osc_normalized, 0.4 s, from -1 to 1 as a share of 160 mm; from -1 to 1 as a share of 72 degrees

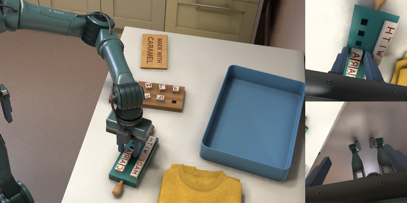R 413 57 325, 0 0 -100, 0 -100 0, 110. L 450 404 42, 0 0 -100, 85 53 0, 34. Camera 1152 -94 1120, -54 44 -72, 60 80 4

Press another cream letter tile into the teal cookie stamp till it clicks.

[0.000, 0.000, 0.000, 0.000, 0.000, 0.000, -1.00, -0.109, 0.124, 0.176, 0.000, -0.001, -0.083, 0.39]
